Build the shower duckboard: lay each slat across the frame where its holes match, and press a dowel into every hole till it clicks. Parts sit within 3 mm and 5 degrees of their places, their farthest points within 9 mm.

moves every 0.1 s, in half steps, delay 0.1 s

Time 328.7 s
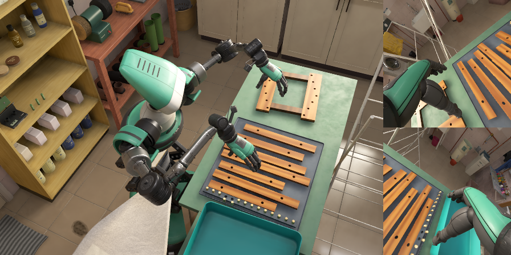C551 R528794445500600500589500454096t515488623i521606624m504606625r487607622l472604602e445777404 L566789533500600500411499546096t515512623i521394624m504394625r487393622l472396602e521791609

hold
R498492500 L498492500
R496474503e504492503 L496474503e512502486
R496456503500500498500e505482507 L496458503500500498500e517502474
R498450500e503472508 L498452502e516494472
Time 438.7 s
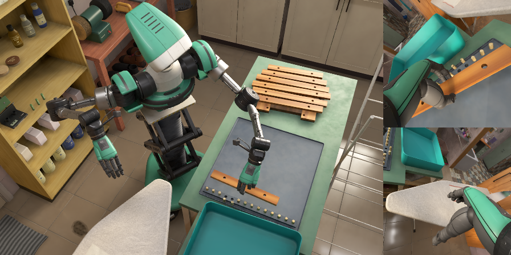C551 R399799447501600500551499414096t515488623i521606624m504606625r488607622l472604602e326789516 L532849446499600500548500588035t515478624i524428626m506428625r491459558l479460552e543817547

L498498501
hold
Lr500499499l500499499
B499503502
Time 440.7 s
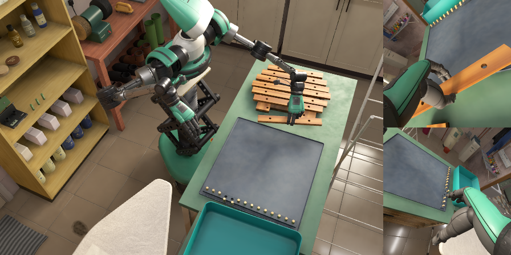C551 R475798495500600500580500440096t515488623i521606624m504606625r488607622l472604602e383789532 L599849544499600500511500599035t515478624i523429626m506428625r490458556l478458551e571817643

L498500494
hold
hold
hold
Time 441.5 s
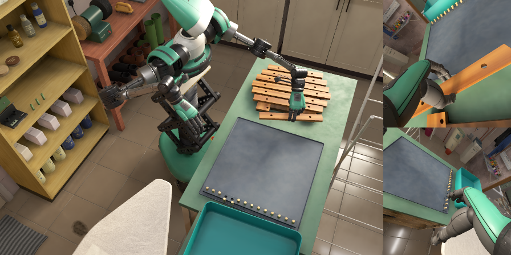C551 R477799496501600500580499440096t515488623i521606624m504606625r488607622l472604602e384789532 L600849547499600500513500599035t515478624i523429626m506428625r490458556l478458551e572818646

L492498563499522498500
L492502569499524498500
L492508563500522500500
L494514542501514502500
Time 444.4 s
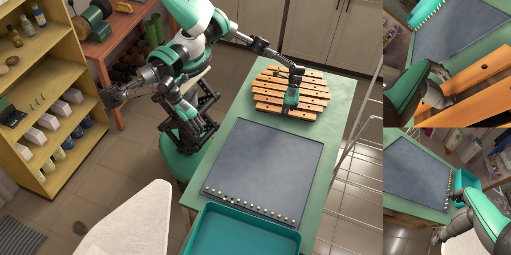C551 R476799496501600500580500440096t515488623i521606624m504606625r488607622l472604602e384789532 L598858563501600500531500595039t514481624i524427626m506427626r490457556l478458551e572824658

L499496496513500496500t500502500i500497500m500497500
L498496494521500494500t500503500i500497500m500497500
L498494494525500492500i500497500
L498494494522500491500r500500503l500501501
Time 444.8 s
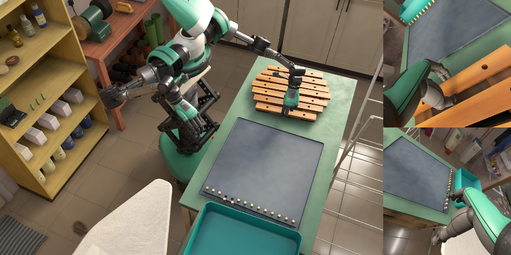C551 R476799496501600500580499440096t515488623i521606624m504606625r488607622l472604602e384789532 L597857562504599513531486594045t514483624i524424626m506423626r490457556l478458551e573820652

L499494498519500492500t501500500r500503506l501502505
L500498506511500497500r500501504l500501504
L503498511506500498500r500503504l501501506
Lr500502503
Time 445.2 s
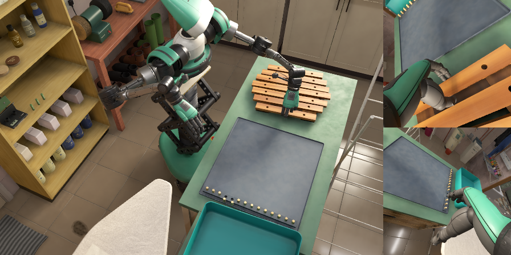C551 R476799496501600500580500440096t515488623i521606624m504606625r488607622l472604602e384789532 L598856563508597523530476592046t515483624i524423626m506422626r490459561l478460555e573818649

Lr500501503l501501504
Lr500500502l500500502
hold
L501500502r500499501
L501500504
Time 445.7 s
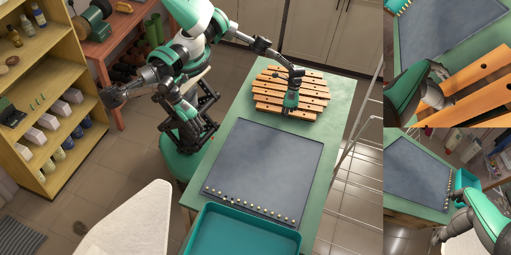C551 R476799496501600500580499440096t515488623i521606624m504606625r488607622l472604602e384789532 L598856564508597523530476592046t515483624i524422626m506422626r490460565l479461559e573818650

L502500506
L502500508500498500500
L502500508
L502498506m500502499
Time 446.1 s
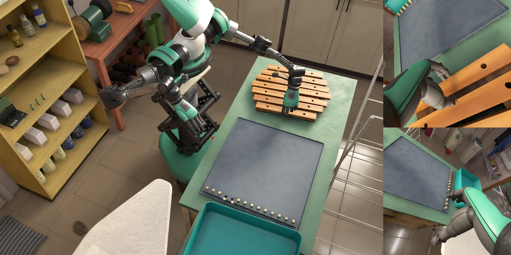C551 R476799496501600500580499440096t515488623i521606624m504606625r488607622l472604602e384789532 L598856565508597523529476592046t515483624i524422626m506422626r490460565l479461559e573818651

L501496504i500501499
L500484500498500501500
L499470496496500501500
L499470496487500504500
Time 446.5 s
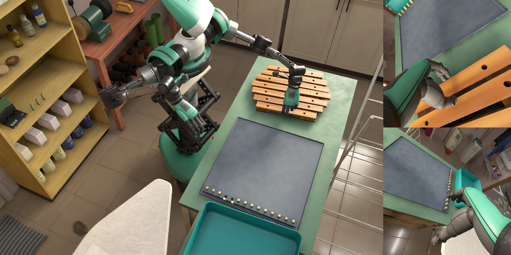C551 R477799496501600500580500440096t515488623i521606624m504606625r488607622l472604602e384789532 L599853565507597521530477593045t515483624i524423625m506424625r490460565l479461559e574817651

L500478500480502508500i500500501m500499501
L501486502476502509500r500500501
L501488502478502509500
L500490500481502506500
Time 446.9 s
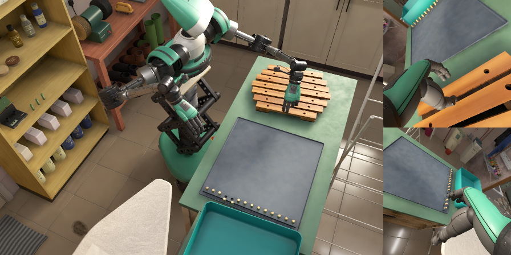C551 R477799496501600500580499440096t515488623i521606624m504606625r488607622l472604602e384789532 L598850564502600506532494595045t515483624i524423626m506423626r490460566l479461559e573820656

L500492500487502504500
hold
hold
hold
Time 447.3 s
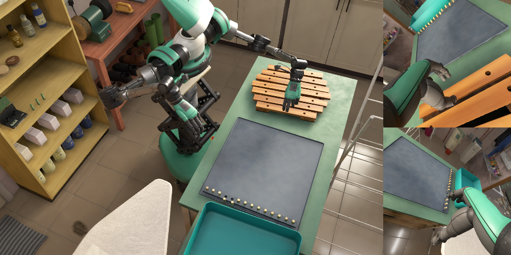C551 R476799496501600500580499440096t515488623i521606624m504606625r488607622l472604602e384789532 L598849564500600500532500595045t515483624i524423626m506423626r490460566l479461559e573821658

Lt500501500i500498500m500501499
Lt500507501i498491501m499510495
Lt500517501i495481501m498525479
Lt500524499i494477499m499531460
Lt500521498i494481497m501520462
Li496490497m501508475
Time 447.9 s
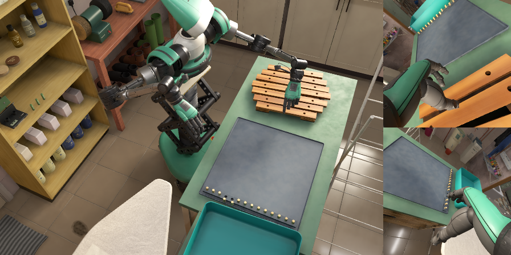C551 R476799496501600500580499440096t515488623i521606624m504606625r488607622l472604602e384789532 L598849564500600500532500595061t515503625i518401626m505454594r490460566l479461559e573821658

Lm501501489
Lm501501494
Lm500500496
L500496500t500491501i499505501
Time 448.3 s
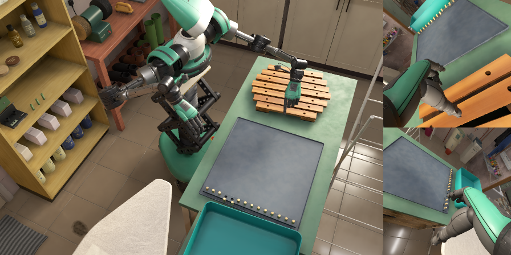C551 R476799496501600500580499440096t515488623i521606624m504606625r488607622l472604602e384789532 L598849564500600500532500595071t515512623i515394624m506457576r490460566l479461559e573821658

L500488500t501485501i500511501
L500486500t500486501i500511501
Lt500488500i500512500
Lt500488500i500513500
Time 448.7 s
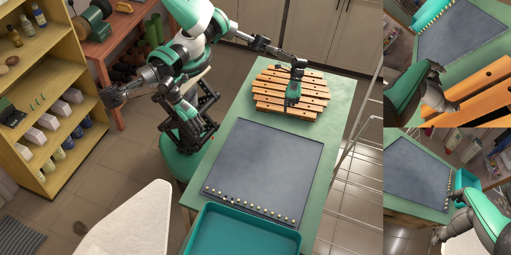C551 R476799496501600500580499440096t515488623i521606624m504606625r488607622l472604602e384789532 L598847564500600500532500595051t515497625i515406625m506456574r490460566l479461559e573820658

Lt500487500i500513500
Lt500488500i500513500
Lt500490500i500513500
Lt500492500i500512500 B500498500
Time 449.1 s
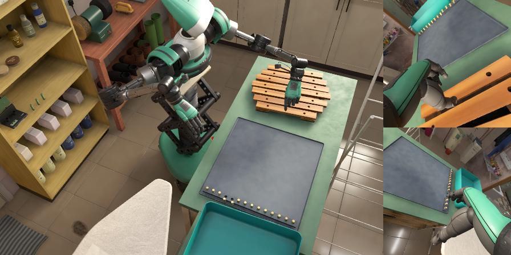C551 R476799496501600500580499440096t515488623i521606624m504606625r488607622l472604602e384789532 L598847564500600500532500595027t515482625i515423625m506457574r490460566l479461559e573820658

Lt500492500i500511500 B499495500
Lt500495500i500504500 B499490500
Lt500496500i500504500 B498484500
Lt500499500 B497478500
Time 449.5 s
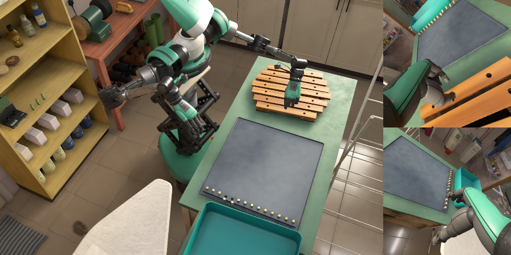C551 R475798494500600500580499440096t515488623i521606624m504606625r488607622l472604602e381789529 L597847562500600500532500595014t515474625i515433625m506457574r490460566l479461559e571820655

Lt501492498i501510498m500500499r500500498l500500499 B495473500
Lt500497499i500502499m500499500r499500500l501500500 B495468500
Lt501490498i501508498m500500499r500500498l500500499 B494463500
L498498499t499502501i499496501m500500501r500500501l500500501 B494459500
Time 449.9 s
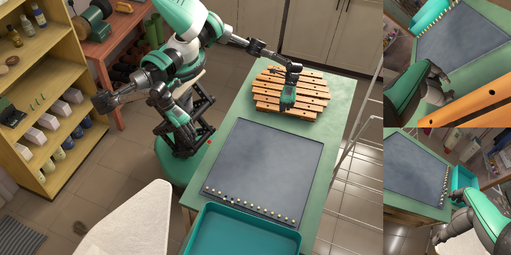C551 R466799486501600500580499440096t515488623i521606624m504606625r488607622l472604602e371789520 L588847554500600500532500595006t516469623i516439624m506456574r490460565l479461559e561820646

B493456500
B493453500
B492450500
B492447500
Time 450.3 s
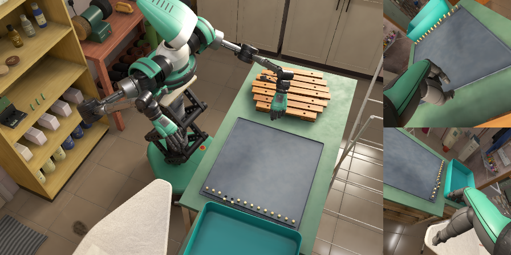C551 R452799472501600500580500440096t515488623i521606624m504606625r488607622l472604602e357789506 L574847540500600500532500595008t515470624i515437625m506456574r490460566l478461560e547820632

B492445500
B492444500
B491444500
B491444500
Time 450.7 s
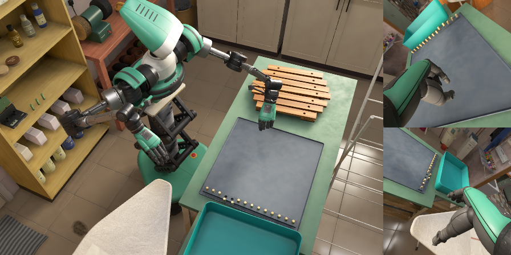C551 R435799455501600500580500440096t515488623i521606624m504606625r488607622l472604602e340789489 L557847523500600500532500595009t515470624i515437625m506456575r490460566l478461560e530820615

B491445500
B492446500
B492447500
B492449500
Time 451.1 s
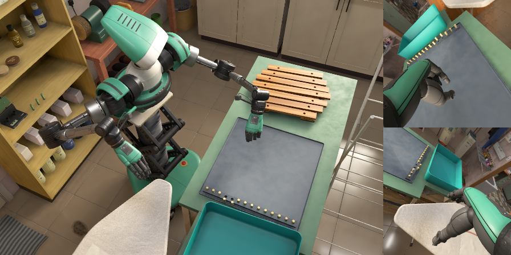C551 R418799439501600500580499440096t515488623i521606624m504606625r488607622l472604602e323789473 L540847507500600500532500595009t515470624i515437625m506456575r490460566l478461560e513820599

B492453500
B493456500
B494460500
B495464500
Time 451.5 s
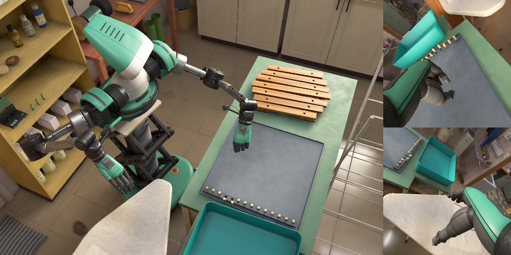C551 R403799425501600500580499440096t515488623i521606624m504606625r488607622l472604602e309789460 L525847493500600500533500595009t515470624i515437625m506456575r490460566l478461560e499820586

B495468500
B496473500
B497479500
B498484500
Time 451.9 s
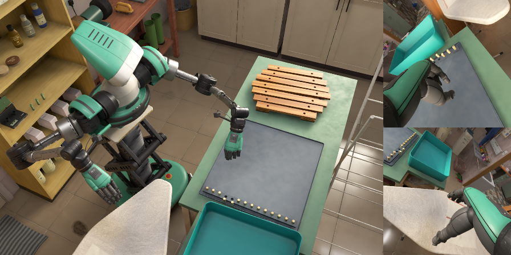C551 R394799416501600500580499440096t515488623i521606624m504606625r488607622l472604602e301789452 L516847484500600500532500595009t515470624i515437625m506456575r490460566l478461560e491820577

B498489500
hold
hold
hold
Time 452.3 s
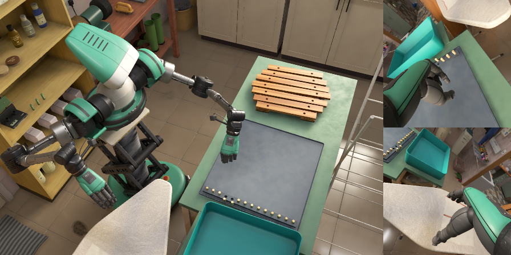C551 R392799413501600500580499440096t515488623i521606624m504606625r488607622l472604602e299789450 L513847481500600500532500595009t515470624i515437625m506456575r490460566l478461560e489820575

hold
hold
hold
L487498485500494500500
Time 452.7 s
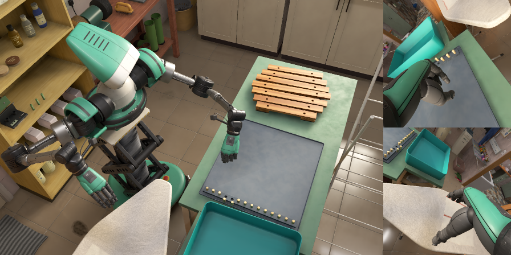C551 R392799414501600500580500440096t515488623i521606624m504606625r488607622l472604602e299789450 L514847482500600500532500595009t515470624i515437625m506456575r490460566l478461560e489820575

L474498468500486500500
L457500448500478500500
L446498431500470500500
L435498417500464500500
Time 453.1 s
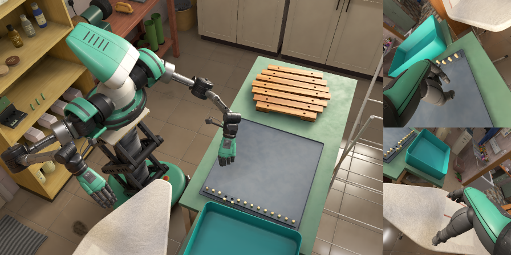C551 R392799414501600500580499440096t515488623i521606624m504606625r488607622l472604602e299789450 L507847474500600500521500598009t515470624i515437625m506456575r490460566l478461560e487822571

L432498414500462500500
L436500419500464500500
L443504430500470500500
L463514453498480499500
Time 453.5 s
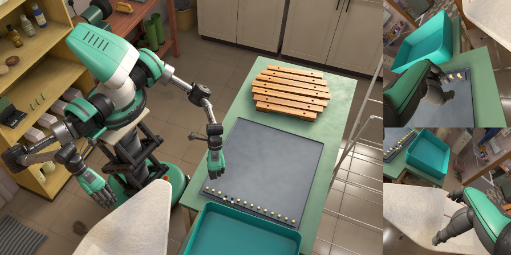C551 R392799414501600500580500440096t515488623i521606624m504606625r488607622l472604602e299789450 L494847456500600501495499600009t515470624i515437625m506456575r490460566l478461560e483823558

L480522477498488499500
L494516494
hold
L501500502
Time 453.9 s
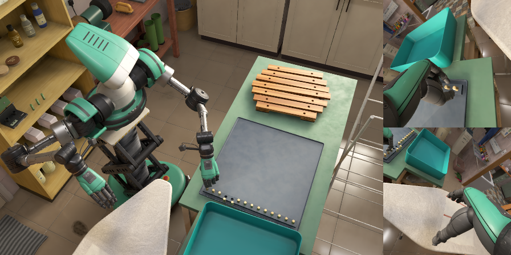C551 R392799414501600500580500440096t515488623i521606624m504606625r488607622l472604602e299789450 L490850452500600500487500599009t515470624i515437625m506456575r490460566l478461560e481824557

hold
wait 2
L501500502
hold
L501500502
